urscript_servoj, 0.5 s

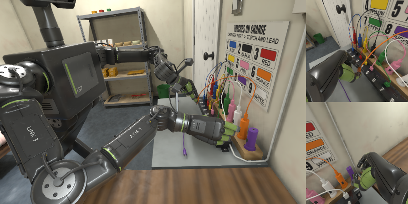R joints 53 31 -70 100 -14 -63 139, 634 -75 930, 70 54 -47, 68 -69 24, 10, tips 18 29 106, 18 65 108, 7 44 74, -10 40 66, -21 39 59. L joints 80 32 -90 108 39 -109 161, 541 169 914, 52 -12 -84, -17 -98 4, 4, tips 12 -33 125, 15 -60 126, 7 -44 64, -10 -42 57, -22 -41 51. Torso joints 382. Base. Camera 523 -511 1241, -25 86 -44, 97 22 -11
servoj([0.9178, 0.5357, -1.2154, 1.7425, -0.2464, -1.1071, 2.4309]) # right
rq_move(228) # right
set_thumb([0.018, 0.029, 0.106]) # right
set_index([0.018, 0.065, 0.108]) # right
set_middle([0.007, 0.044, 0.074]) # right
set_ring([-0.010, 0.040, 0.066]) # right
set_little([-0.021, 0.039, 0.059]) # right
servoj([1.3958, 0.5589, -1.5687, 1.8771, 0.6777, -1.8976, 2.8177]) # left
rq_move(244) # left
set_thumb([0.012, -0.033, 0.125]) # left
set_index([0.015, -0.060, 0.126]) # left
set_middle([0.007, -0.044, 0.064]) # left
set_ring([-0.010, -0.042, 0.057]) # left
set_little([-0.022, -0.041, 0.051]) # left
set_torso([0.382])
set_base([0.000, 0.000, 0.0000])

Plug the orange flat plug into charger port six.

servoj([0.9973, 0.7394, -1.3060, 1.8704, -0.0217, -0.9651, 2.1298]) # right
set_middle([0.007, 0.044, 0.075]) # right
servoj([1.3374, 0.3929, -1.5475, 1.6876, 0.6044, -1.9418, 2.9907]) # left
rq_move(255) # left
set_thumb([0.013, -0.043, 0.122]) # left
set_index([0.017, -0.050, 0.123]) # left
set_middle([0.006, -0.044, 0.065]) # left
set_base([0.000, 0.000, -0.0002])
